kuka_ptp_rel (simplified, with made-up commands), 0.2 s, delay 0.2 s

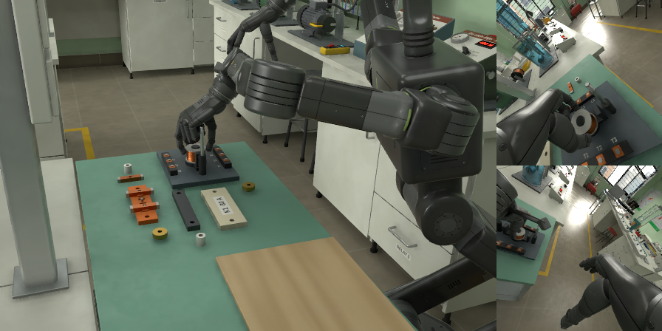R joints 13 124 23 126 105 -61 49, 414 -287 219, 0 0 -100, 100 0 0, 96, tips 15 -12 123, 21 106 124, 4 106 125, -13 107 122, -28 104 102. L joints 113 7 -100 90 66 -90 103, 552 -34 55, 0 0 -100, -95 -33 0, 32, tips 15 -15 124, 15 -78 126, 6 -45 62, -10 -43 56, -22 -41 51. Torso joints 170. Base. Camera 436 1139 556, -1 -91 -42, -100 0 2

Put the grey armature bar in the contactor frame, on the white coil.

L: PTP_REL {A1 1.41, A2 0.02, A3 1.47, A4 -0.40, A5 1.36, A6 -1.27, A7 -1.23}
L: GRIP(42.4)
L: SET_thumb({thumb_x 0.0, thumb_y 4.6, thumb_z 0.0})
L: SET_index({index_x 0.0, index_y -6.8, index_z 0.6})
L: SET_middle({middle_x 0.0, middle_y 1.5, middle_z 6.8})
L: SET_ring({ring_x 0.1, ring_y 1.3, ring_z 4.2})
L: SET_little({little_x -0.4, little_y 2.0, little_z 5.0})
